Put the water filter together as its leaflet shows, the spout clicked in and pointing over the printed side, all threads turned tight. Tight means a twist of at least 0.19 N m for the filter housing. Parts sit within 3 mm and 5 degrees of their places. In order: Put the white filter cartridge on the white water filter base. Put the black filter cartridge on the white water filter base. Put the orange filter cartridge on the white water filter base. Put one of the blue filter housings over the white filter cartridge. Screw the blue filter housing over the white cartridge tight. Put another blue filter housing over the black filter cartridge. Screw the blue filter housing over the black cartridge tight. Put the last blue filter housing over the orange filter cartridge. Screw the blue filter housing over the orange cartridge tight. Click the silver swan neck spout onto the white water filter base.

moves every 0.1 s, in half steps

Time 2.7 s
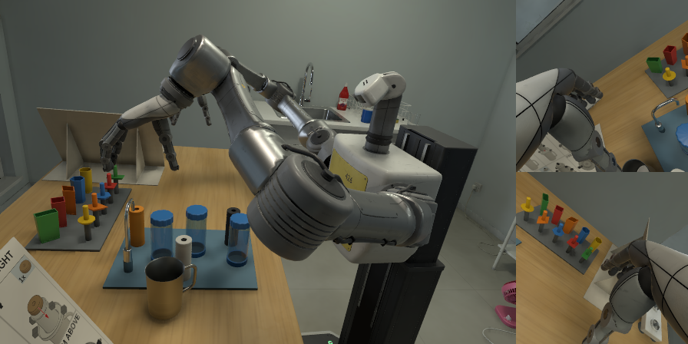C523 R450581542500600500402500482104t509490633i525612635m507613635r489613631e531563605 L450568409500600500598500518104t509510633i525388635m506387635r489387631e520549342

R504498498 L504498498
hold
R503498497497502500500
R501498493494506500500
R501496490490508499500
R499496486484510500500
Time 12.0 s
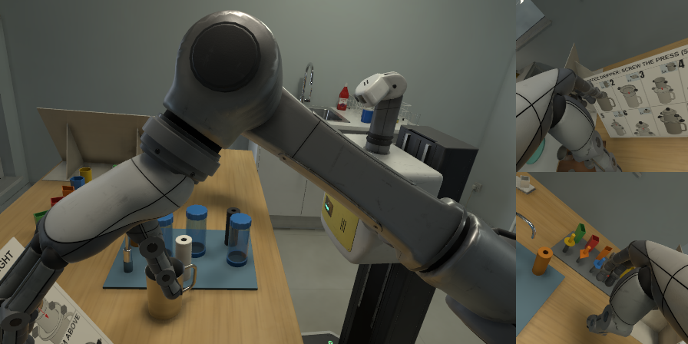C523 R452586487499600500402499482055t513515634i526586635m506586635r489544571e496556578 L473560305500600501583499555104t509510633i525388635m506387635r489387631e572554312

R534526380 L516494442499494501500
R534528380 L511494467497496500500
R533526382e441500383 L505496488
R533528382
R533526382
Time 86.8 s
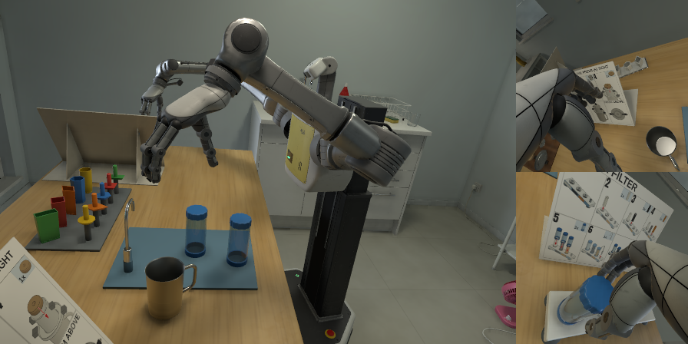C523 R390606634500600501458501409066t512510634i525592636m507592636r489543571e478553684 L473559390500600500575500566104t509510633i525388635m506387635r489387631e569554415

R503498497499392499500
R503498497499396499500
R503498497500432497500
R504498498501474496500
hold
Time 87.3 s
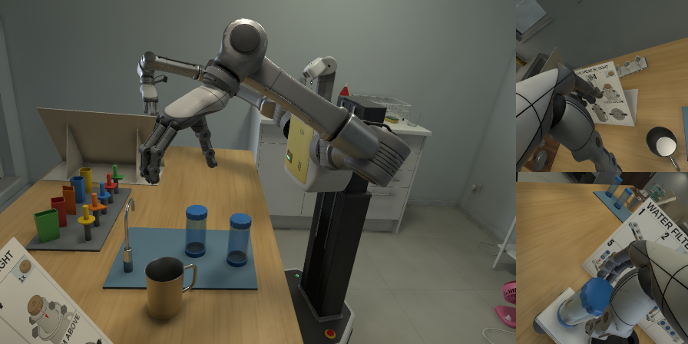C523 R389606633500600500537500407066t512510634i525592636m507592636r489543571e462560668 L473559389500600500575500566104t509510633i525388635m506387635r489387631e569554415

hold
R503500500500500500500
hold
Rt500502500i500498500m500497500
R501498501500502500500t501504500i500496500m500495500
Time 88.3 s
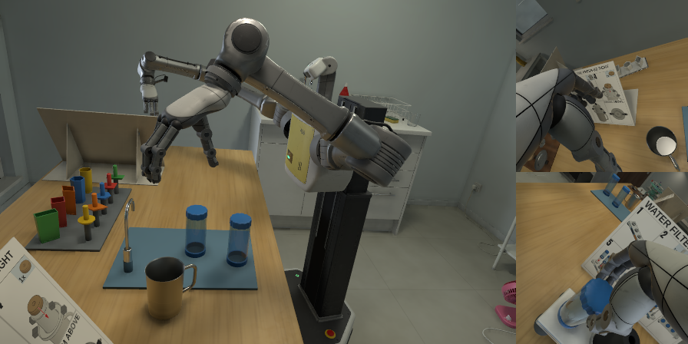C523 R390606633501600500534500406053t513516634i526585636m507586636r489543571e462560668 L473559390500600500575500566104t509510633i525388635m506387635r489387631e569554415

R503500503500504500500t501504500m500501500
R503500503500522500500t501504500
R501500501500556500500t500499500m500499500
R503498503500586503500t500506499i500495499m500496499r500500499
R504498504500602503500t501512498i499492499m500493499r500500497e578472578
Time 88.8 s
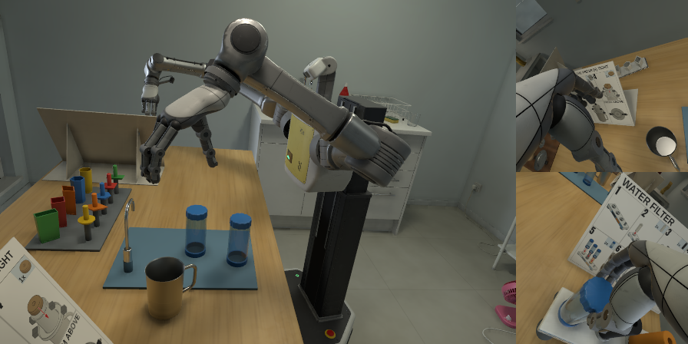C523 R389606633501600501505501400052t513518634i526587636m507587636r489543571e471557678 L473559390500600500575500566104t509510633i525388635m506387635r489387631e569554415

R504496504499606501500t501517497i499490499m500492498
R503498503499600501500t501515497m500492498r500500497
R501498501499596504500t501515497i498488498m500491498r500500497
R501498501499592504500t501515497r500500497
R501496501499590504500t501516497r500501497e517488507
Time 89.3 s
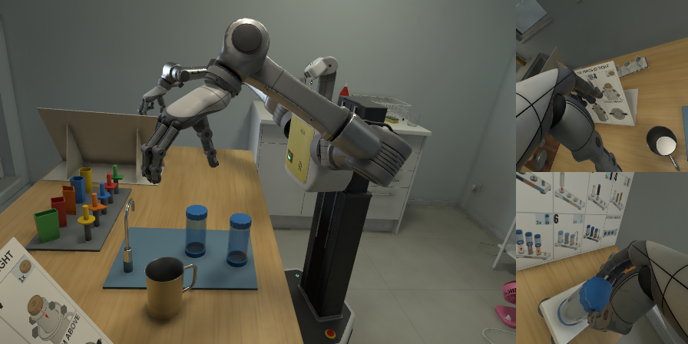C523 R390607633502600501417502445049t514520634i526585635m507585635r489543566e487551691 L473559389500600500575500566104t509510633i525388635m506387635r489387631e569554415

R501496501500594503500t501516497i498490499r500501497
R501498501500600503500t501517497m499493499r500501497
R499498501500604503500t501517497r500501497
R499498501501606501500t501517497e447484448
R500498503501608501500t501518497r500501498
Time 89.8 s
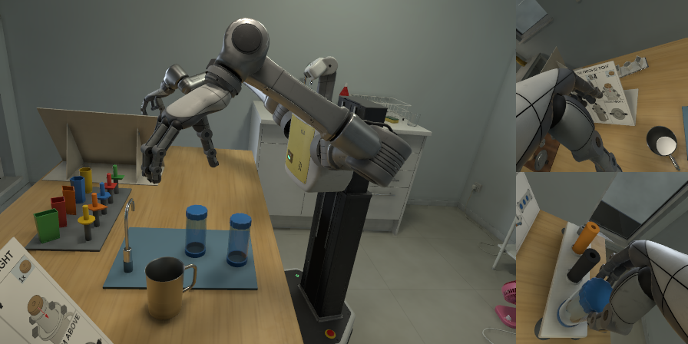C523 R390607633501600499407501536049t513519634i526584635m506584635r489545561e481548685 L473559389500600500575500566104t509510633i525388635m506387635r489387631e569554415

R499498504501608501500t501518497m500495499r500502499
R499498504503590500500t501518497i499492499r500501499e442486427
R500498503504560498500t501519497i499493499
R502498504501542499500t502519497
R500498506501536499500t501519497
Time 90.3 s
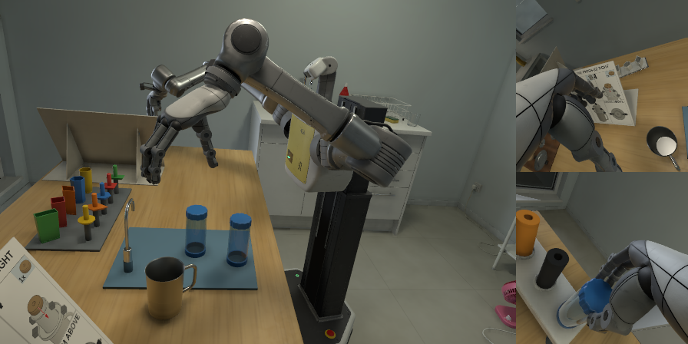C523 R390607633500600499454500589049t513518634i526583635m506583635r489547560e469545670 L473559389500600500575500566104t509510633i525388635m506387635r489387631e569554415

R500498506501536499500t501519497
R500498503501536499500t502520497i499494499
R499498504501556499500t502520497e470496444
R500500506501584499500t502520497e462478410
R500500503501584499500t502520497e467472404
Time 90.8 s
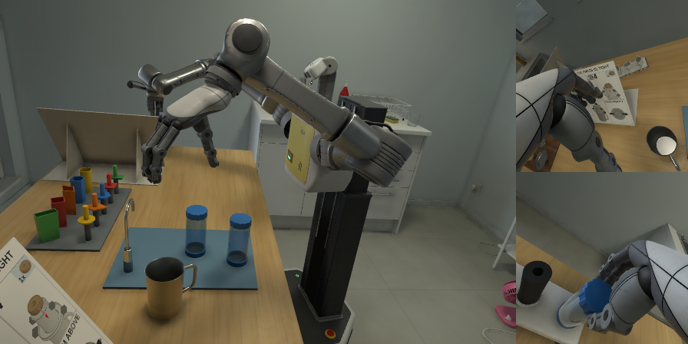C523 R390607633500600500503500600049t513517634i526582635m506582635r489547560e462543657 L473559389500600500575500566104t509510633i525388635m506387635r489387631e569554415

R500498503500560500500t502520497m501497499e477480426
R500498506500542500500t501520496e484488443
R502498507501536499500t501519496i499493499e484494446
R500498506501536499500t501519497
R500498506500536500500t501519497m500496499
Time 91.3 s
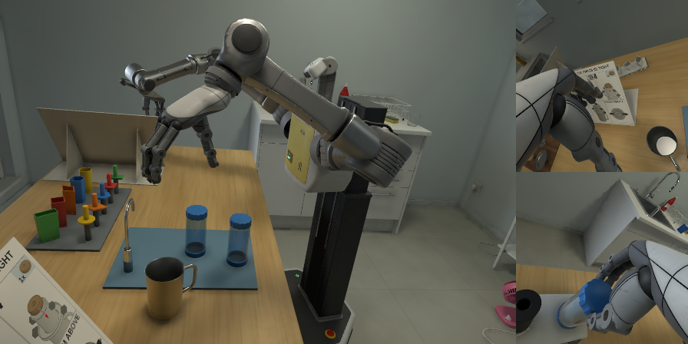C523 R390607632500600501546499589049t513518634i525583635m507583635r489547560e458539643 L473559389500600500575500566104t509510633i525388635m506387635r489387631e569554415

R500498506499526499500t501521496
R500500506499512499500t501521496
Rt501520496
Rt501520496
R502500504500500500500t501520496
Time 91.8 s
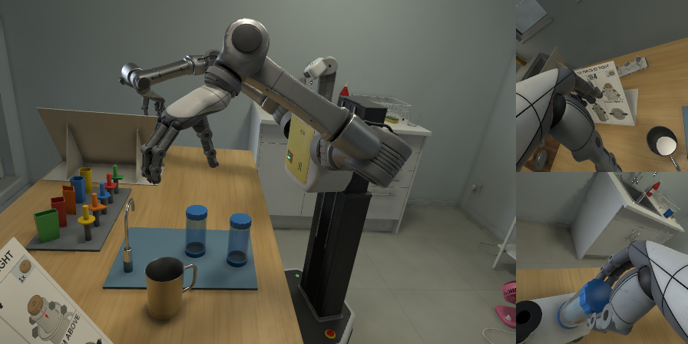C523 R390607632500600501557500583049t513518634i525583635m507583635r489547560e457541641 L473559389500600500575500566104t509510633i525388635m506387635r489387631e569554415

Rt501519497
Rt501519497
Rt501519497
Rt501520496
Rt500511499i500496500m500498500
R502498507499498499500t500501500i500499500m500499500
R502498507499496499500t500499500i500501500m500501500e498496487
R500500506497496500500e499492483
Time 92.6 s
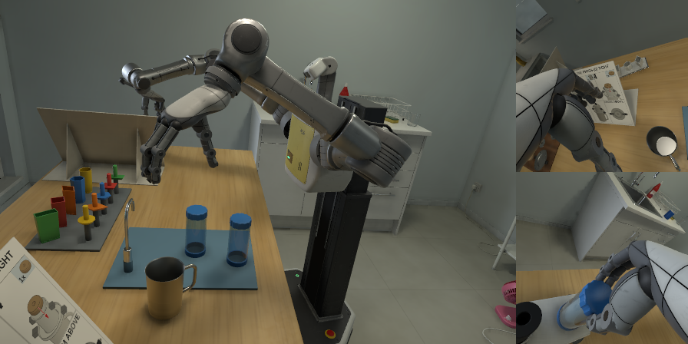C523 R390606633500600501555499583052t513515634i525583635m506583635r489547560e457540640 L473559389500600500575500566104t509510633i525388635m506387635r489387631e569554415

R503500503497496500500t500501500i500502500m500502500e498496487
R504500501499496499500t500501500i500502500m500502500
R503500503499480499500t500498500i500505500m500505500
R503500503499442499500t499494500i500507500m500507500r500498505
R504498501500412500500t499494499
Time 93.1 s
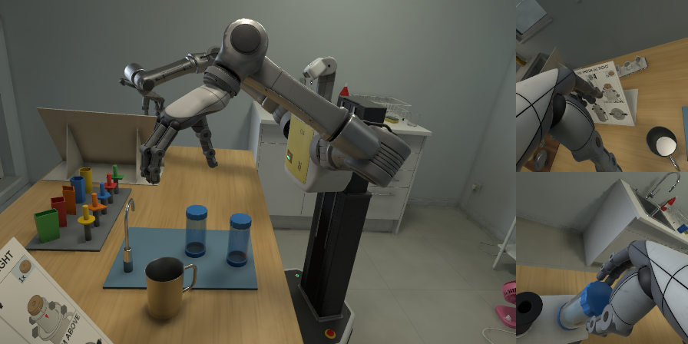C523 R389607633500600500543500590059t512513634i525588635m507588635r489546560e460537644 L473559389500600500575500566104t509510633i525388635m506387635r489387631e569554415

R504498501499398501500t500497500r500499507
R504498501497392500500r500499506
R503500503497390500500t500501500r500499505
R501500501497392500500t500501500r500499503
R501500501497392500500e556518590
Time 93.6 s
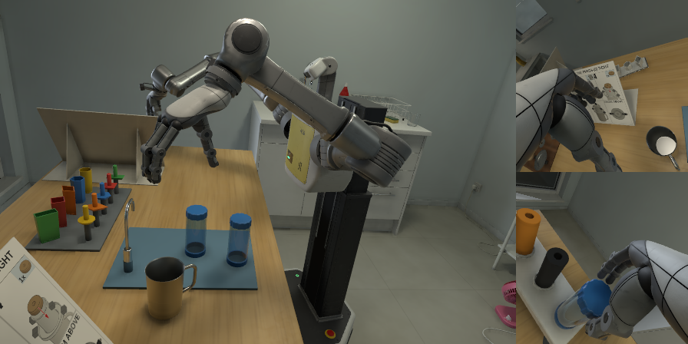C523 R390607633501600501440500580066t512509634i525592635m507592635r489543570e473536668 L473559390500600500575500566104t509510633i525388635m506387635r489387631e569554415

R504498501496392502500r500500501
R504498501496392502500
R503500503496392502500e549528562
R501498501496396502500
R501496501496402502500
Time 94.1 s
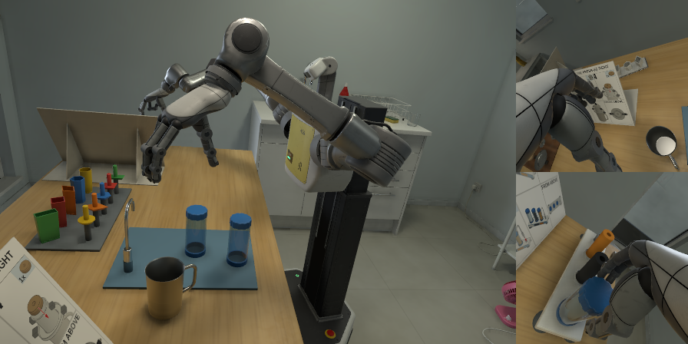C523 R390607633501600501400502491066t512509634i525592635m507592635r489543571e487542687 L473559390500600500575500566104t509510633i525388635m506387635r489387631e569554415

R500496503497410500500
R499496504499416501500e487520502
R499496501497414500500e471536496
R501498501497410500500e455548487
R503498500496404499500
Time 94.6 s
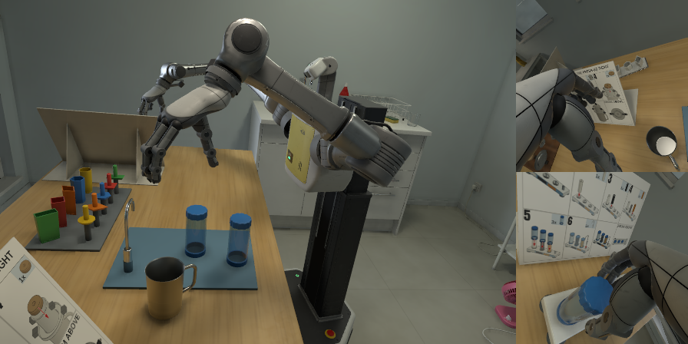C523 R390607633500600502440501420066t512509634i525592635m507592635r489543571e483550688 L473559390500600500575500566104t509510633i525388635m506387635r489387631e569554415

R501498499497396497500
R501498496497392497500
R503498497499392499500
R503498497499408499500e421524403
R504498498498450496500
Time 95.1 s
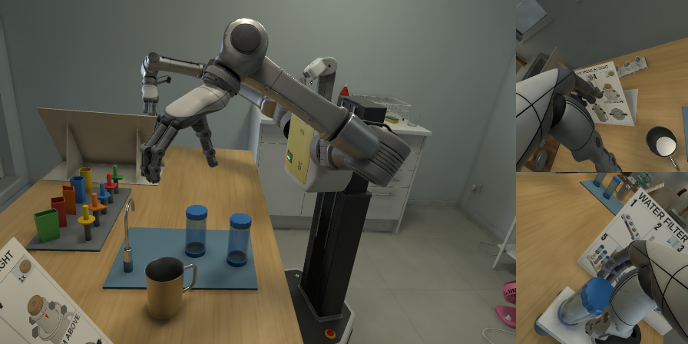C523 R390607633499600500531500405066t512509634i525592635m507592635r489543571e464558669 L473559390500600500575500566104t509510633i525388635m506387635r489387631e569554415

hold
R504498501501498499500
hold
Rt500503500i500497500m500497500
R501500499500502500500t501505500i500495500m500495500
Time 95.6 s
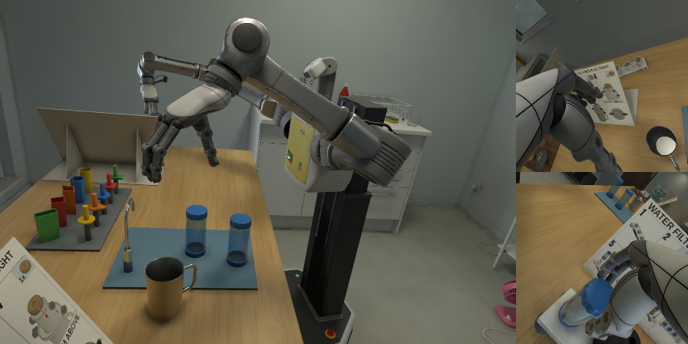C523 R390606633501600500538500407065t512510634i525591635m507591635r489543571e461558666 L473559390500600500575500566104t509510633i525388635m506387635r489387631e569554415

R503500500500504500500i500495500m500495500
R504498501500504500500t501504500i500495500m500495500
R503498503500504500500t501504500i500495500m500495500
Rt501504500i500495500m501500500
R503498503499504501500t501504500i500501500
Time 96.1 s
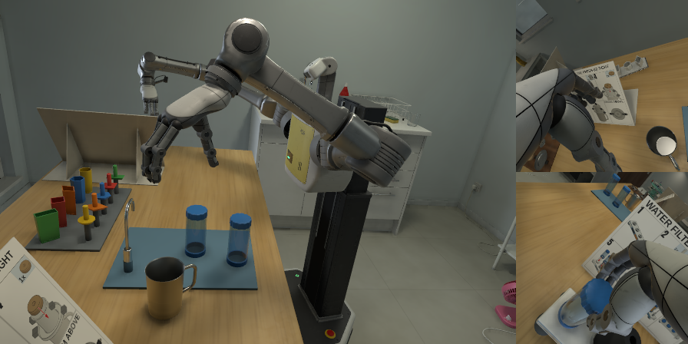C523 R390607633501600500535500406052t513517634i525585636m507586636r489543571e462558667 L473559390500600500575500566104t509510633i525388635m506387635r489387631e569554415

Rt501504500i500501500
R503498503500518500500t500503500i500497500m500497500
R501498501500554500500t500508499i499492499m499492499r500500497
R503498503501584501500t501515498i499489499m499490498e562478571
R504498504501600501500t501515497r500500497
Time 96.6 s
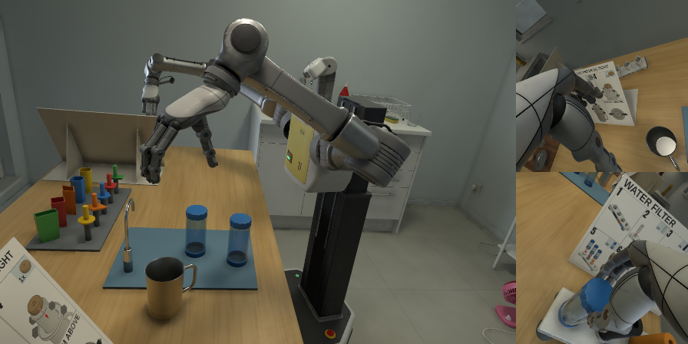C523 R390607633501600501498501400049t514520634i526585635m507585636r489543569e471555678 L473559390500600500575500566104t509510633i525388635m506387635r489387631e569554415

R504498504499604501500t501516497i499488499m500490498r500500497
R502500504497600503500t501516497r500500497e565474550
R502500504500594503500t501515497r500500497
R504500504500590503500t501516497i498489498r500501497
R503498503500590503500t501516497r500501497
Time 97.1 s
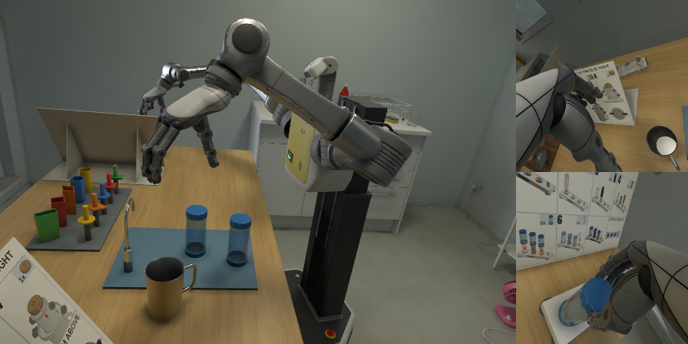C523 R390607633502600501419502442048t514520634i527584636m507585635r489544564e487549690 L473559389500600500575500566104t509510633i525388635m506387635r489387631e569554415

R503498503500592503500t501515497r500501497
R503498503500598503500t501516497
R503500503501604501500t501516497r500501498e465488467
R502500504501608501500t501516497r500502499
R502498504503608500500t501516498e439478433
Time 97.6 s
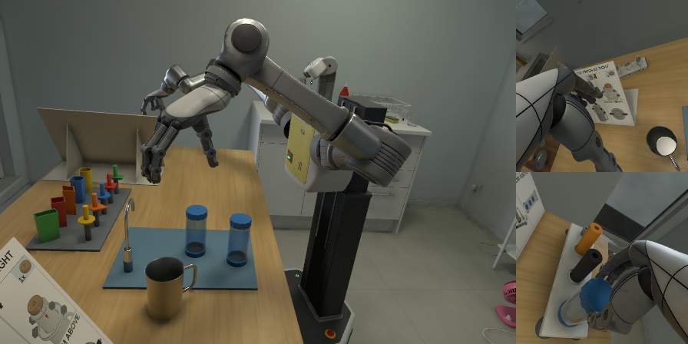C523 R390607632500600499405501532048t514520634i526584635m507585635r489546560e482547685 L473559389500600500575500566104t509510633i525388635m506387635r489387631e569554415

R502498504503608500500t501516497
R502498504503608500500t501517497
R502498504503606500500t501517497m499492498e434488406
R503498503503606500500t501518497i498491499
R503500503503608497500t501518497m500493498e444494397
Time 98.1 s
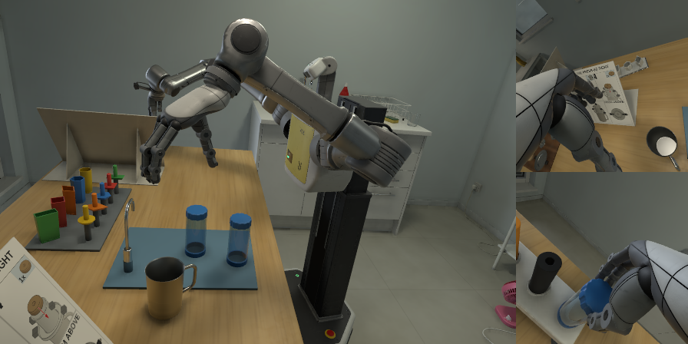C523 R390607632500600499469501595049t513518634i526583635m507583635r489547560e466543663 L473559389500600500575500566104t509510633i525388635m506387635r489387631e569554415

R504500504503608497500t501518497e453480384
R503500503503606500500t502518497e460482379
R503498503503586500500t502519497m499494499
R503498503501542499500t502519497
Rt502519497
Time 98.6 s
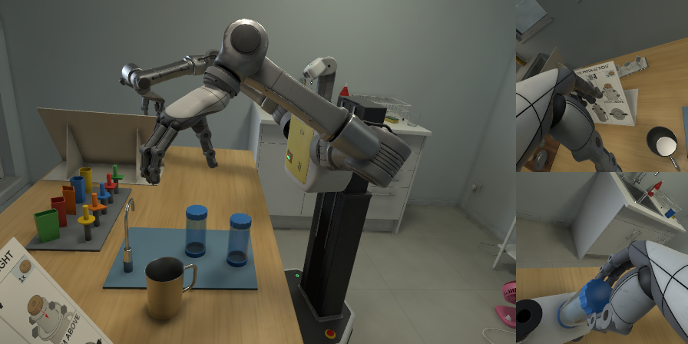C523 R390607632500600499557500582049t513518634i526583636m506583635r489547560e457541641 L473559389500600500575500566104t509510633i525388635m506387635r489387631e569554415

Rt502519497
Rt502518497
R504498501500500500500t502518497
Rt502518497
Rt502519497
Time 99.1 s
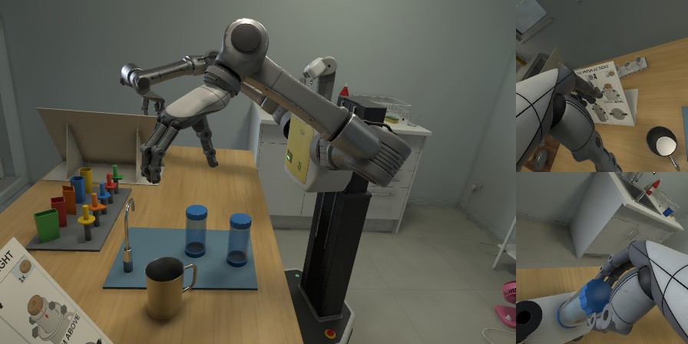C523 R390607632500600500557500582049t513518634i526583636m506583635r489547560e457541641 L473559390500600500575500566104t509510633i525388635m506387635r489387631e569554415

Rt502519497
Rt501512498i499495499m500496499
R503498503500496500500t500503500i500499500m500499500
R503498503500494500500t500499500i500501500m500501500e499496486
R504498501500494500500e499492483
Rt500499500i500501500m500501500e499496486
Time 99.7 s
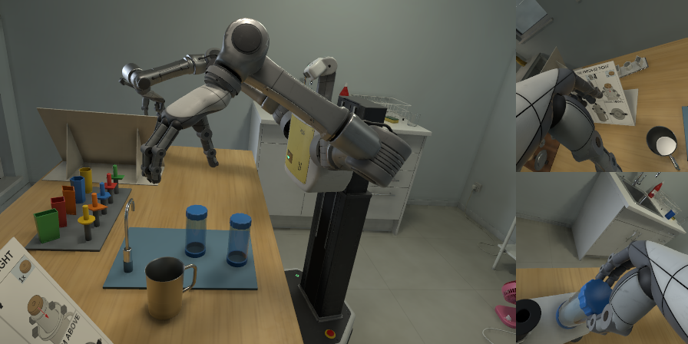C523 R390607632501600500555500583052t513516634i526584636m506584636r489547560e458539640 L473559389500600500575500566104t509510633i525388635m506387635r489387631e569554415

R501500501500496500500i500501500m500502500
R500500503500484500500t500497500i500504500m500504500
R502500504500450500500t499494500i500507500m500507500r500498504
R503498505499416501500i500507500m500506500r500499506
R503498505499400501500r500499506
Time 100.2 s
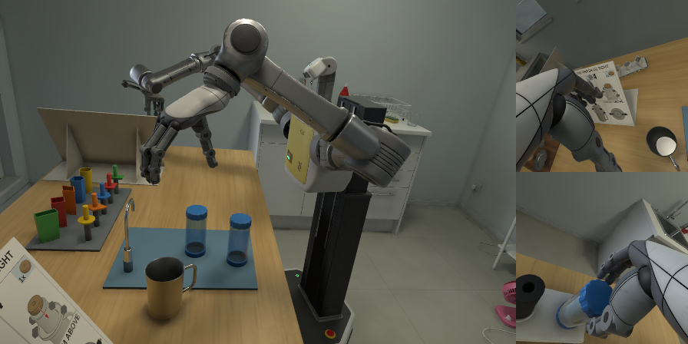C523 R390607633501600500512500599065t512510634i526592636m506591636r489545565e462536647 L473559389500600500575500566104t509510633i525388635m506387635r489387631e569554415

R502498504499394501500t500499500i500501500r500499506
R501498501499392501500
R501500501499390501500r500499503
R503500503497390500500e558518594
R503498503497392500500
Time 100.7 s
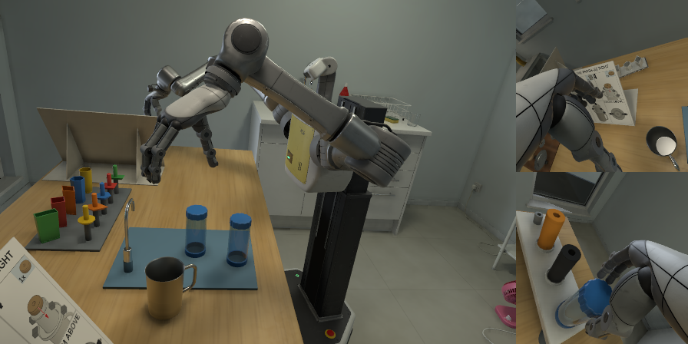C523 R390607633501600501428500569066t512509634i526592636m506592636r489544571e476536672 L473559390500600500575500566104t509510633i525388635m506387635r489387631e569554415

R503498503496392502500
R503498503496392502500e551528566
R503498503496396502500
R501498501496400502500
R500498503496408502500
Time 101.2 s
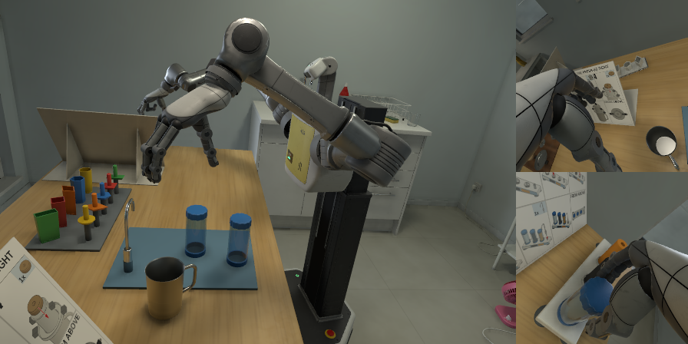C523 R390607633501600501403502477066t512509634i526592636m506592636r489544571e488543688 L473559390500600500575500566104t509510633i525388635m506387635r489387631e569554415

R499496504496416502500
R499496504497416500500e476532497
R500496500499410499500e458550490
R501498501499404499500
R503498500497398500500
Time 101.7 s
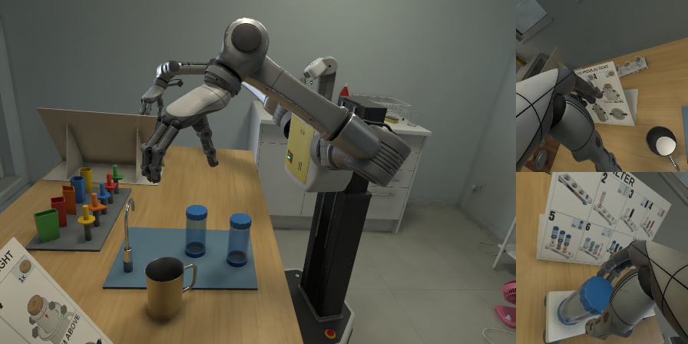C523 R390607633500600502462501407066t512509634i526592636m506592636r489544571e481551686 L473559390500600500575500566104t509510633i525388635m506387635r489387631e569554415

R501496499496394499500
R501498499497392497500
R503500497500402497500e413528399
R504500498500442497500
R504498498500480497500
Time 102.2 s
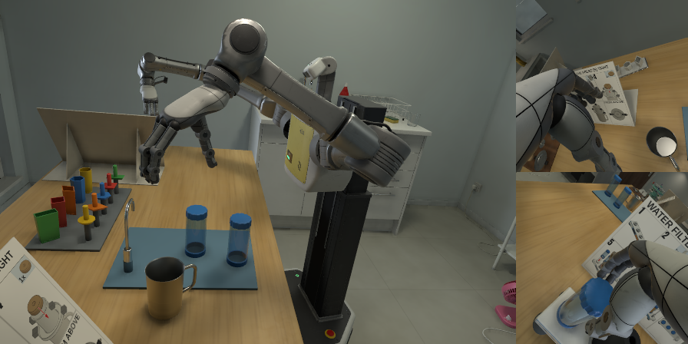C523 R389607633500600499536499407066t512509634i526592636m506592636r489544571e462558668 L472559389500600500575500566104t509510633i525388635m506387635r489387631e569554415

R506498502
hold
Rt500501500i500498500m500498500
R500500500501502501500t501504500i500495500m500495500
R500498500501504501500
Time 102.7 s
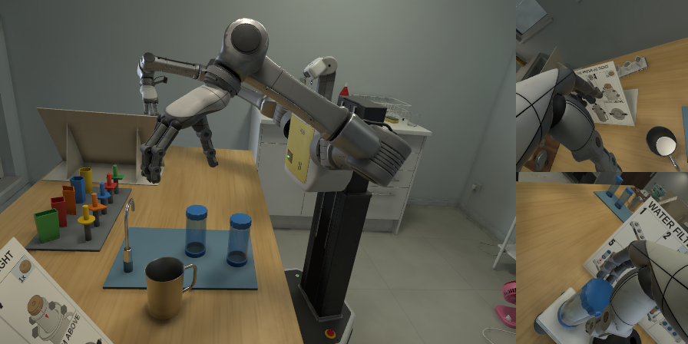C523 R390607633500600500537500407061t512512634i526588636m506589636r489544571e462559667 L473559390500600500575500566104t509510633i525388635m506387635r489387631e569554415

R504496501500504500500t501504500i500495500m500495500
R504498501500504500500t501504500i500495500m500495500
R501498501500504500500t501504500i500495500m500495500
R501498501t501504500i500499500m501500500
R501500501500504500500t501504500
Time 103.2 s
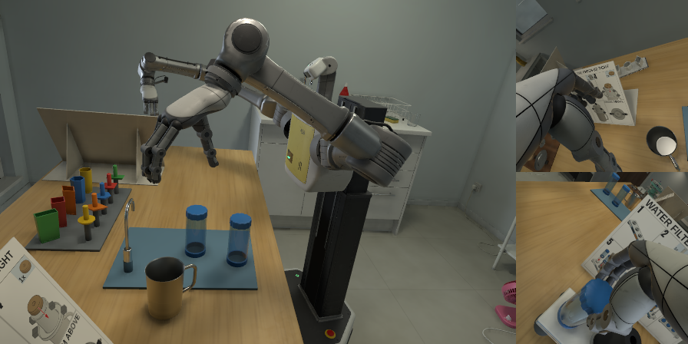C523 R390607633500600500534500406052t513517634i526585636m507586636r489544571e462558668 L473559389500600500575500566104t509510633i525388635m506387635r489387631e569554415

R503500503500512500500t500499500
R503498503500546500500t500505499i499495499m499494498
R503498503500580500500t501512498i499492499m499491498r500500497e562478569
R504498504500598503500t501517498i499489499m499490498
R504498504500604503500t501516497m500491498r500500497
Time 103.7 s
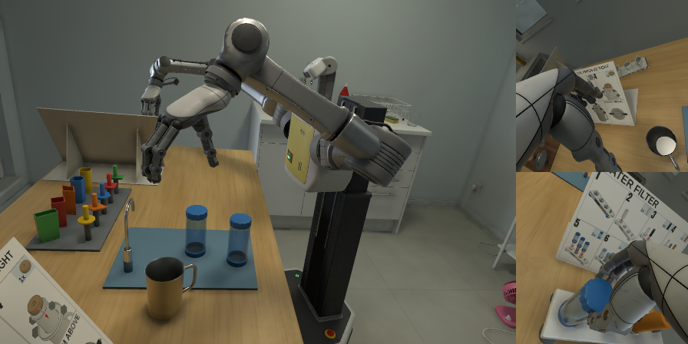C523 R390607633501600502472502404049t513519634i526584636m506584635r489544568e474554681 L473559390500600500575500566104t509510633i525388635m506387635r489387631e569554415

R504498504499600501500t501516497r500500497
R503498503499594501500t500515497r500500497e554476535
R504498501500592503500t500515497r500501497
R504498501500590503500t500515497r500501497
R504498501500592503500t500515497r500501497
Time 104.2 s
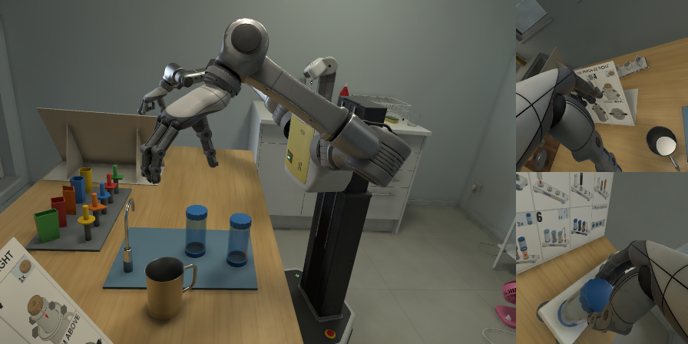C523 R390607633502600500408502461049t513519634i527584636m507584635r489545563e487549690 L473559389500600500575500566104t509510633i525388635m506387635r489387631e569554415

R503498500500598503500t500515497i498490498r500501497
R503498500500602503500t500515497e470488471
R503498500501606501500t500515497r500501498
R501498501503608500500t500515498r500501499
R501498501503608500500t500515498e432480420
